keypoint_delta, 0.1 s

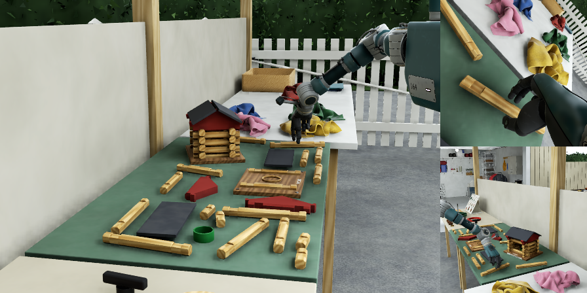R 304 486 2164, 0 100 1, -5 -1 100, 33, tips 15 23 125, 24 71 125, 6 70 125, -10 40 66, -21 39 60. Base. Camera 524, 0 23 97, 100 1 0

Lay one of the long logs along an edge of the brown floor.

R500516500500500505501500496t500500500i500500500m500500500r500500499l500500499 B500500500
